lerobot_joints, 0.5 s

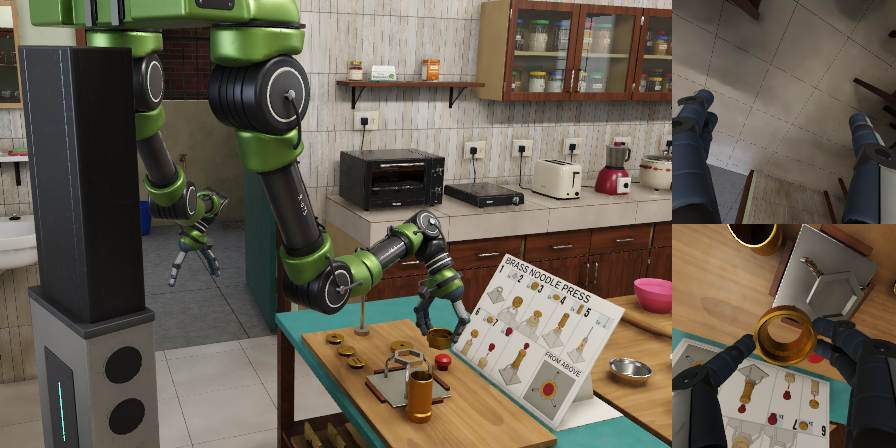R joints -7 17 85 -41 -99 -96, 578 -231 178, 1 0 -100, -10 99 0, 52, tips 0 -35 145, 12 35 146, -12 35 146. L joints 41 33 51 -27 -113 -45, 443 594 118, 0 0 -100, -100 0 0, 126, tips 0 75 145, 12 -74 147, -12 -74 147. Torso joints 774. Base. Camera -526 -1037 774, 67 70 -25, 73 -69 2
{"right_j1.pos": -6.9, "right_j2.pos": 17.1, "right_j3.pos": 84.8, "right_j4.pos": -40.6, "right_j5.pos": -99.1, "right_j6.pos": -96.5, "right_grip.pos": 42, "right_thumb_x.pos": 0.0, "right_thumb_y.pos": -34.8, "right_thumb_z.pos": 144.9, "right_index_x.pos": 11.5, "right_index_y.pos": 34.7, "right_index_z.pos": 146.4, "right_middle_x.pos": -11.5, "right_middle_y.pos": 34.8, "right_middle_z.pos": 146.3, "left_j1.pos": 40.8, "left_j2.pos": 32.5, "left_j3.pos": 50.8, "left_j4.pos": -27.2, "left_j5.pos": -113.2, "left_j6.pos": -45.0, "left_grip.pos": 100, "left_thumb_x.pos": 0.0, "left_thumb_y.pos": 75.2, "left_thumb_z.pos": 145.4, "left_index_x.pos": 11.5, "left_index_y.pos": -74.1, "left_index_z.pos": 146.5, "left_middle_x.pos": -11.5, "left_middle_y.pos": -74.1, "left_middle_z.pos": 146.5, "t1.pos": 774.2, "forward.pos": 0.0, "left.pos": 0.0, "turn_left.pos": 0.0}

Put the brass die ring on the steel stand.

{"right_j1.pos": -14.5, "right_j2.pos": 15.5, "right_j3.pos": 84.5, "right_j4.pos": -40.8, "right_j5.pos": -104.0, "right_j6.pos": -88.2, "right_grip.pos": 30, "right_thumb_x.pos": 0.0, "right_thumb_y.pos": -22.1, "right_thumb_z.pos": 142.2, "right_index_x.pos": 11.5, "right_index_y.pos": 23.7, "right_index_z.pos": 144.4, "right_middle_x.pos": -11.5, "right_middle_y.pos": 23.9, "right_middle_z.pos": 144.4, "left_j1.pos": 40.8, "left_j2.pos": 32.4, "left_j3.pos": 51.0, "left_j4.pos": -27.2, "left_j5.pos": -113.3, "left_j6.pos": -44.9, "left_grip.pos": 100, "left_thumb_x.pos": 0.0, "left_thumb_y.pos": 75.2, "left_thumb_z.pos": 145.4, "left_index_x.pos": 11.5, "left_index_y.pos": -74.1, "left_index_z.pos": 146.5, "left_middle_x.pos": -11.5, "left_middle_y.pos": -74.1, "left_middle_z.pos": 146.5, "t1.pos": 774.3, "forward.pos": 0.1, "left.pos": -0.1, "turn_left.pos": 0.0}
